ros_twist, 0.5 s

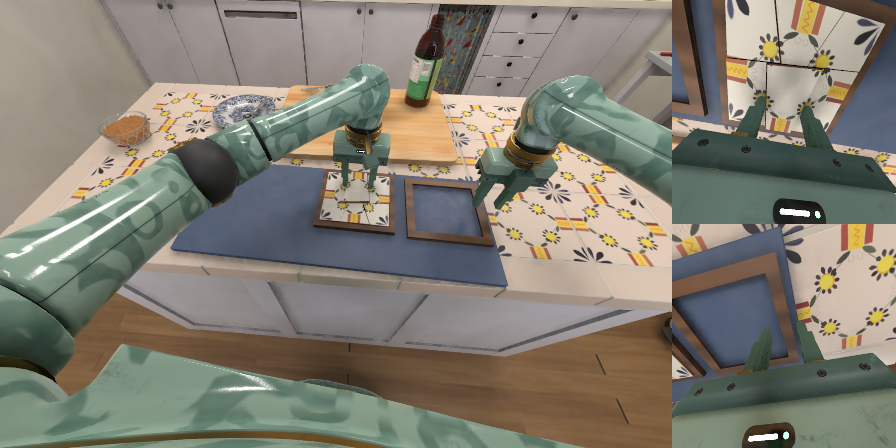R 541 -242 958, 0 0 -100, 6 -100 0, 36. L 564 40 943, 1 0 -100, -5 100 0, 49. Base. Head 11 54. Camera 137 13 1367, 57 11 -81, 18 -98 0

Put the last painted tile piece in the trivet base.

right_twist: {linear: {x: 0.000, y: 0.000, z: 0.000}, angular: {x: 0.00, y: 0.00, z: 0.00}}
right_gripper: {position: 0.036}
left_twist: {linear: {x: 0.000, y: -0.001, z: -0.003}, angular: {x: 0.00, y: 0.00, z: 0.00}}
left_gripper: {position: 0.034}
cmd_vel: {linear: {x: 0.000, y: 0.000}, angular: {z: 0.000}}
head: {pan: 0.00, tilt: 0.00}
